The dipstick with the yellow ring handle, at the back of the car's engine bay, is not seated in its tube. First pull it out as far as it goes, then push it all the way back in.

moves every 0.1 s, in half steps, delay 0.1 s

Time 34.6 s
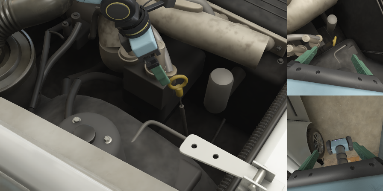C554 R425661252500600501442501418110e367618207 L514712426542591502520493402104e428623420

L540570508509498466460
L542566508507498466500
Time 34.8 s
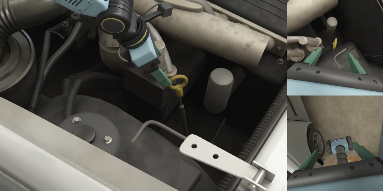C554 R425661252500600501442501418110e367618207 L517719427550587505521494402076e429628419

L539556505504498474500
L532538506502498485500
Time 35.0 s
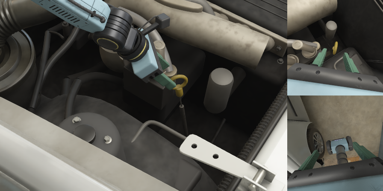C554 R425661252500600501442501418110e367618207 L521727427560580507520494402050e430636419

L525526506
L514512504
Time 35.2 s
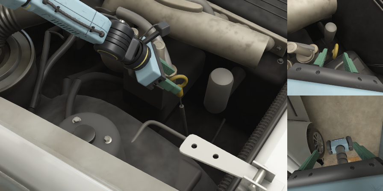C554 R425661252500600501442501418110e367618207 L524731428564576508520493402050e429645419

hold
hold
